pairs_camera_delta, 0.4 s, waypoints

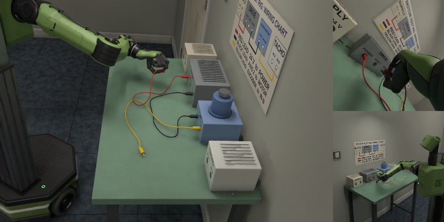R -18 -172 1509, 44 89 11, 82 -35 -46, 3, tips 19 33 106, 19 57 108, 7 45 62, -10 43 56. Base. Camera 857, 9 -79 -60

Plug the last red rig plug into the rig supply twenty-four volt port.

position x=+7 y=-9 z=+29 rotation rx=+16.0 ry=+6.5 rz=+5.1 grip=-3 thumb thumb_x=+1 thumb_y=+7 thumb_z=-3 index index_x=+1 index_y=-8 index_z=-5 middle middle_x=+0 middle_y=+0 middle_z=+0 ring ring_x=+0 ring_y=+0 ring_z=+0 | base forward=+0 left=+0 turn_left=+0.0
